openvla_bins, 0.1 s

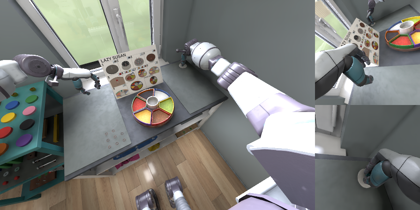R 247 -407 1026, 1 55 83, 12 -83 55, 10, tips 22 41 153, 30 69 154, 5 74 154. L -396 -97 635, 0 55 84, -59 67 -44, 42, tips 22 -27 153, 34 -89 155, 9 -90 155. Base. Head -22 56. Camera 673, 0 -55 -83

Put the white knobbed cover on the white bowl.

128 128 128 128 128 128 0 128 128 128 128 128 128 128 127 128 128 128 128 128 128 128 91 128 128 128 128 128 128 128 128 128 128 128 128 128 128
